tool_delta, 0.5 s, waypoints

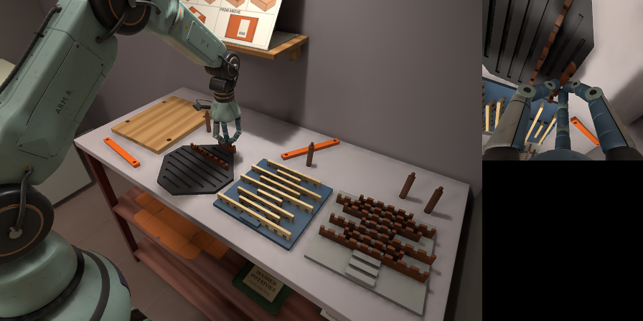R -59 525 758, 0 100 0, 68 0 73, 3, tips 0 -12 147, 5 5 146, -7 5 145. Camera 1455, -2 63 78, 100 3 0

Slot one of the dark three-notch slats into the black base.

R539506524500500501497t500508497i494494496m506496496
